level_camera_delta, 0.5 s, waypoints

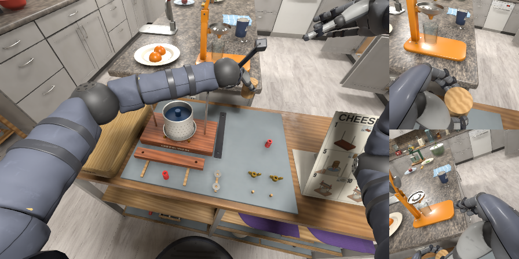R 292 159 450, -67 58 46, 57 0 82, 96, tips 15 -12 123, 21 106 124, 4 106 125, -13 107 122, -28 104 102. L 197 363 513, 69 71 17, 23 0 -97, 44, tips 15 -16 124, 24 -75 125, 6 -75 125, -10 -42 56, -22 -42 51. Base. Head 2 51. Camera 598, 0 77 63, 100 0 0

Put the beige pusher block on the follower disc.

R500500500t500500500 L390455496499487500486t501483497i499507499m500509498r500500501l500500500 B500500500 E500500
